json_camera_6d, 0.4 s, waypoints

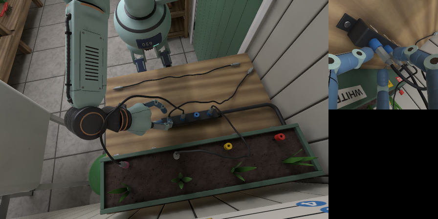R -1 30 527, 69 2 72, 59 -58 -56, 31, tips 0 -24 146, 21 12 146, -21 11 146. Base. Camera 1353, -8 -39 -92
{"arm": {"position": [-0.001, 0.030, 0.527], "rotation": [-0.407, -0.814, 0.414, 0.594, -0.580, -0.557], "gripper": 0.031, "thumb": [0.000, -0.024, 0.146], "index": [0.021, 0.012, 0.146], "middle": [-0.021, 0.011, 0.146]}, "base": [0.000, 0.000, 0.000]}

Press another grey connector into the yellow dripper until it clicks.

{"arm": {"position": [-0.018, -0.031, 0.514], "rotation": [-0.407, -0.815, 0.413, 0.594, -0.580, -0.558], "gripper": 0.037, "thumb": [0.000, -0.026, 0.147], "index": [0.023, 0.013, 0.147], "middle": [-0.022, 0.013, 0.147]}, "base": [-0.001, 0.000, 0.000]}
